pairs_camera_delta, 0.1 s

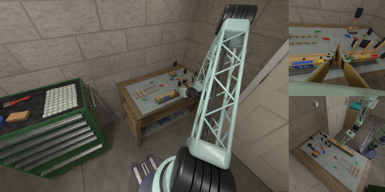R 348 -68 1167, -20 -15 97, 97 -17 17, 9. Base. Camera 860, 0 -72 -70

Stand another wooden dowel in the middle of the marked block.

rotation rx=-0.1 ry=+0.0 rz=+0.0 grip=+16 | base forward=+0 left=+0 turn_left=+0.0
